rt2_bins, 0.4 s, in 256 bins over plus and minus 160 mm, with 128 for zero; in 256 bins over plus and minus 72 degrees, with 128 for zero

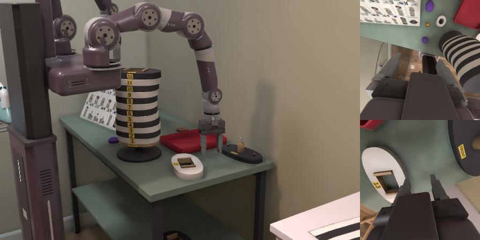R 450 -292 783, 0 0 -100, 93 -36 0, 53. L 301 232 1082, -1 0 -100, 0 -100 0, 94. Base. Camera -551 -1479 1366, 56 78 -28, 81 -59 -1

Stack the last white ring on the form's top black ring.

0 116 130 125 128 128 127 111 128 128 128 128 128 128 0 128 128 128
